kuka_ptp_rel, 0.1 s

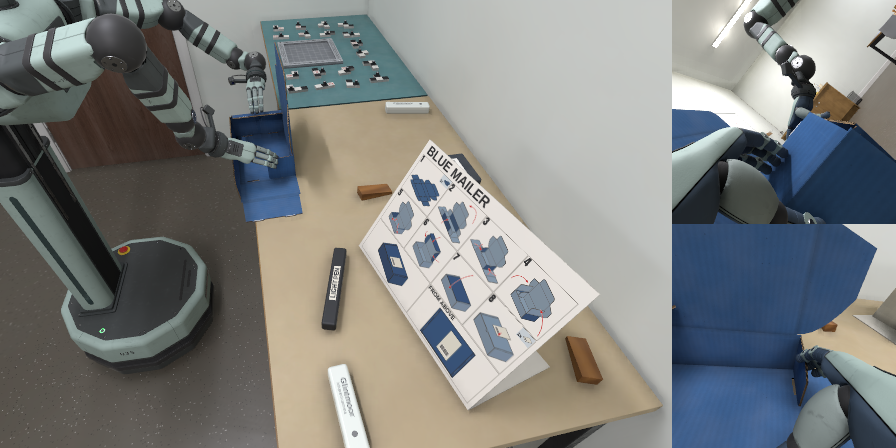R joints 113 15 22 113 0 44 21, 525 -75 843, 22 60 -77, 92 -38 -3, 81, tips 14 -31 89, 18 109 91, 2 112 90, -10 111 88. L joints 78 35 54 56 -40 -63 -86, 538 122 864, -1 -63 -77, 1 77 -63, 66, tips 13 0 105, 18 -79 105, 3 -80 105, -10 -79 102. Torso joints 719. Base. Camera 598 -1027 1511, 12 69 -71, 99 -16 1

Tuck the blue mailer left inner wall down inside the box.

R: SET_index({index_x -1.0, index_y 0.4, index_z -0.3})
L: PTP_REL {A1 -0.02, A2 -0.02, A3 0.03, A4 -0.05, A5 0.01, A6 -0.03, A7 0.01}
L: GRIP(65.0)
L: SET_index({index_x -0.1, index_y 1.1, index_z 0.0})
